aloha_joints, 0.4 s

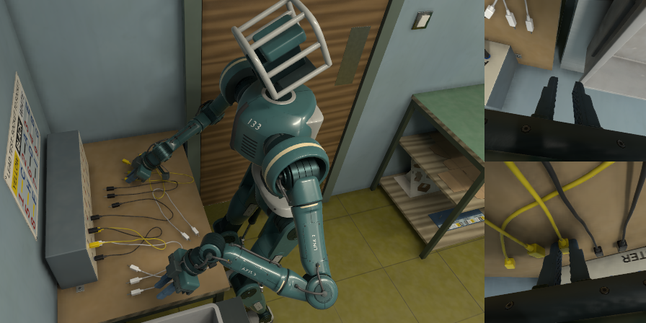R joints 10 34 -36 105 -3 -71 62, 483 -258 16, 63 -22 -75, 31 95 -1, 12. L joints -2 52 -7 128 30 -71 36, 454 318 162, 68 0 -73, 0 100 0, 22. Torso joints 460. Base. Camera 482 843 1176, -28 -65 -70, -94 32 8
[-0.027, 0.913, -0.130, 2.238, 0.524, -1.233, 0.623, 0.20, 0.174, 0.592, -0.637, 1.838, -0.056, -1.236, 1.085, 0.11, 0.460, 0.000, 0.000, 0.000]

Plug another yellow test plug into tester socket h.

[-0.025, 0.912, -0.131, 2.237, 0.524, -1.234, 0.623, 0.20, 0.329, 0.621, -0.603, 1.835, 0.133, -1.288, 0.931, 0.00, 0.460, 0.000, 0.000, 0.000]
